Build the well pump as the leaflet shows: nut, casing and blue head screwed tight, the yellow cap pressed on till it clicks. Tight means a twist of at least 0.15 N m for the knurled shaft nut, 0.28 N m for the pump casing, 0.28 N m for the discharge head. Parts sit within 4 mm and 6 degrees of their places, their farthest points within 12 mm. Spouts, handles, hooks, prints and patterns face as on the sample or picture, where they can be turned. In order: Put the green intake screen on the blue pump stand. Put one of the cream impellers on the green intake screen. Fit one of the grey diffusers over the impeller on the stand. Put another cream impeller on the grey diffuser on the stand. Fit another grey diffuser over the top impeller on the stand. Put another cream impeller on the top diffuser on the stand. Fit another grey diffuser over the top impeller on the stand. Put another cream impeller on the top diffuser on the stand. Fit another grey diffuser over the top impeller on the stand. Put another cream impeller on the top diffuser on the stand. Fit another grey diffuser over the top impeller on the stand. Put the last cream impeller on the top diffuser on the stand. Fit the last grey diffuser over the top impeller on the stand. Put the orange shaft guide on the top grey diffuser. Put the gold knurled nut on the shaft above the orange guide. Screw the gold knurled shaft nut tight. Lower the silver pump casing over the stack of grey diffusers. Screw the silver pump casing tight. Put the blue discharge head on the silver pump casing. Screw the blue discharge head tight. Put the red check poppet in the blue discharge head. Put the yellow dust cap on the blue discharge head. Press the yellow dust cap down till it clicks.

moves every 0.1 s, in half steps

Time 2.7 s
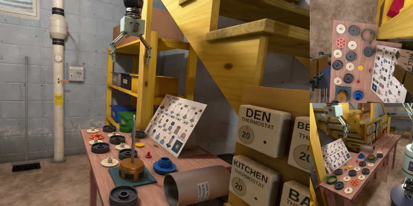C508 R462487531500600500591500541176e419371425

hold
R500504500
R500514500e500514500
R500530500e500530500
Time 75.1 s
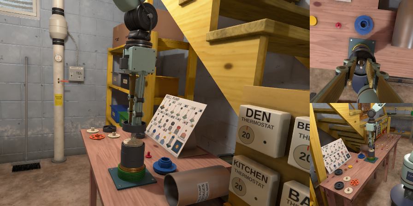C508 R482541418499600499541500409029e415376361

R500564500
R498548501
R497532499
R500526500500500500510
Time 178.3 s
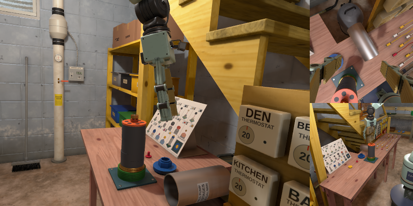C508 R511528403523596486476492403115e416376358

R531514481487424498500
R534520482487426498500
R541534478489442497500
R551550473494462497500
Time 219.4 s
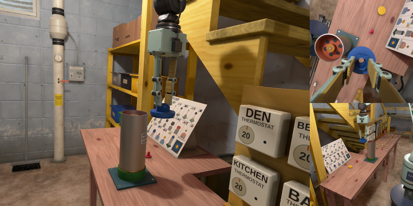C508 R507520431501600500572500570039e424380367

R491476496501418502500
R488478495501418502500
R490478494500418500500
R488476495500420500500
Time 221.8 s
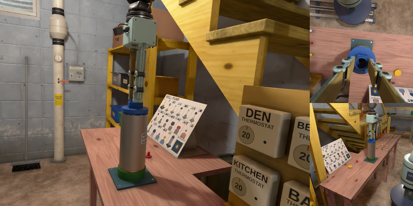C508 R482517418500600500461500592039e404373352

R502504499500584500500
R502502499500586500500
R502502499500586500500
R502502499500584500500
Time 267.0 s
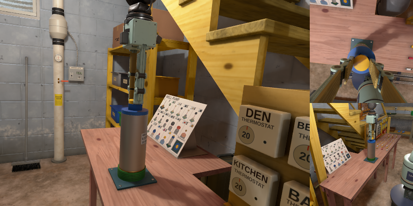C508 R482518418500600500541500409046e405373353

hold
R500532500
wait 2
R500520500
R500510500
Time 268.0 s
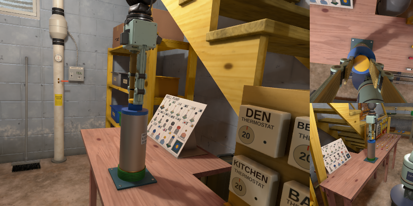C508 R482518418500600500541500409046e405373353

hold
hold
R500502500500500500514
R500504500
R500504500
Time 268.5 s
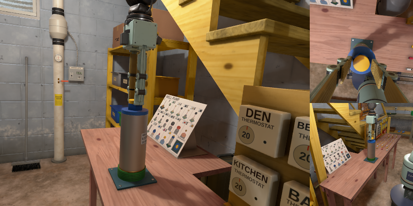C508 R482519418500600500541500409060e405373353

hold
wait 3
R500492500
R500482500
R499478498
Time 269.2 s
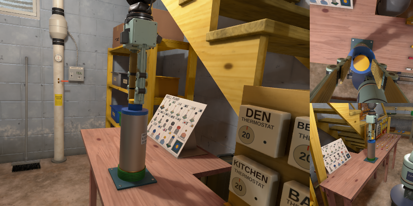C508 R482517418500600500541500409061e404373353

R500484500
R500492500
hold
hold
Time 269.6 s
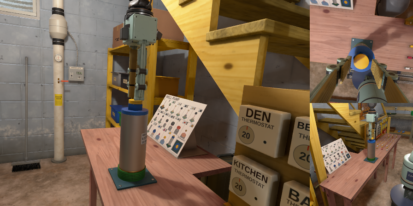C508 R482515418500600500541500409061e403373352

R500502500500500500460
R500500500500500500460
R500500500500500500460
R500500500500500500468
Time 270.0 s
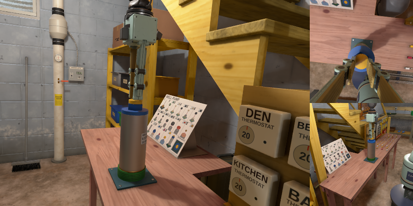C508 R482515418500600500541500409026e403373352

hold
hold
R500502500
R500508500
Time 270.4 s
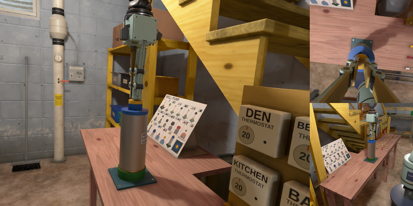C508 R482515418500600500541500409016e403373352

R500516500
R500522500
R500526500
R500534500
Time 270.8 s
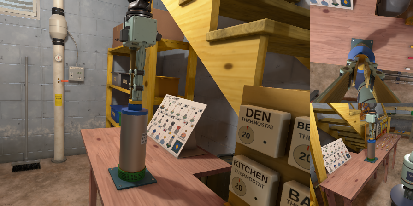C508 R482516418500600500541500409016e404373352

R500540500
R500542500
hold
hold
R501526502
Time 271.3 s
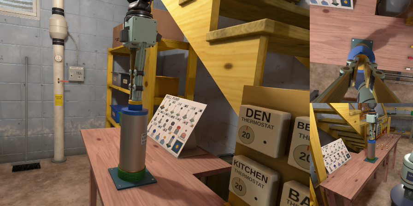C508 R482517418500600500541500409016e404373352

R501512502
R500500500
R500492500500500500540
R500492500502500499540
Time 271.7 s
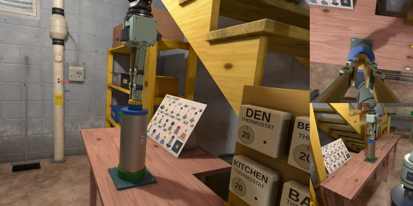C508 R482515418500600500541500409016e404373352

R500494500502500499540
R500498500500500500540
hold
hold
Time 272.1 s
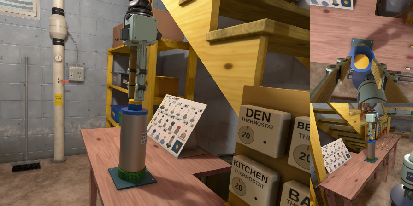C508 R482515418500600500541500409061e403373352

R500502500
R500508500
R500514500
R500516500
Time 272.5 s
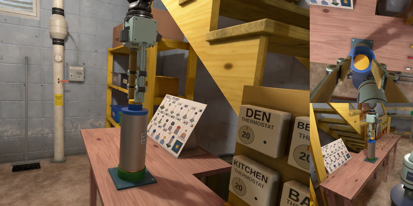C508 R482517418500600500541500409061e404373352

R500514500
hold
hold
R500500500500500500478
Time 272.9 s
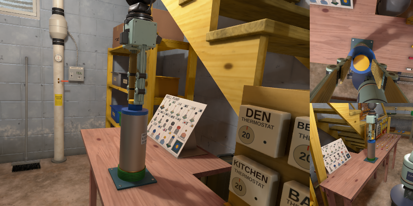C508 R482518418500600500541500409061e405373353

hold
hold
hold
hold
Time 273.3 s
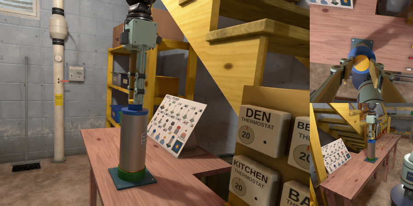C508 R482518418500600500541500409046e405373353

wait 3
R500498500
R500496500
hold
hold
R500498500500500500514
hold
R500500500
hold
hold
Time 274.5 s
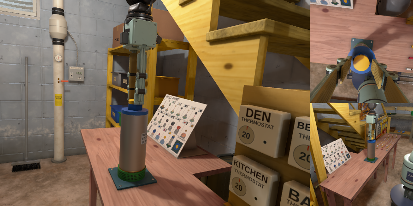C508 R482518418500600500541500409061e405373353

R500500500
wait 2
R500474500
R500444500
R499414498
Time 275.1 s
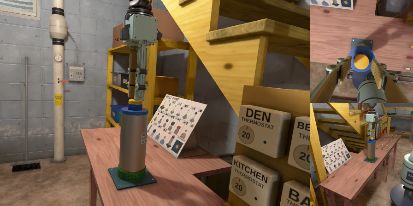C508 R482515419500600500541500409061e402373351

R501406502
R500420500
R500448500
R500478500
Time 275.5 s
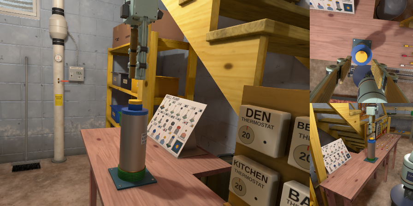C508 R482497418500600500541500409061e397372346

R500492500
hold
hold
hold
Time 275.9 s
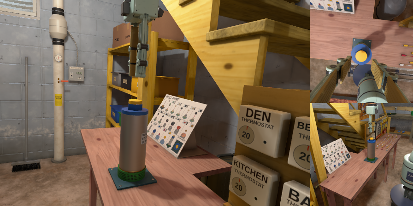C508 R482496418500600500541500409061e397372346

hold
hold
hold
hold
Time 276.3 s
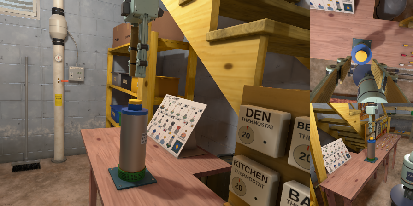C508 R482496418500600500541500409061e397372347

hold
hold
hold
hold
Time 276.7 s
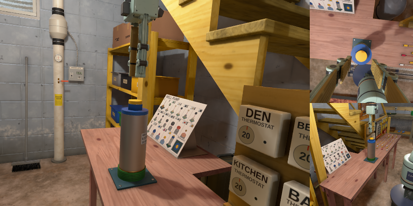C508 R482496418500600500541500409061e397372347

done
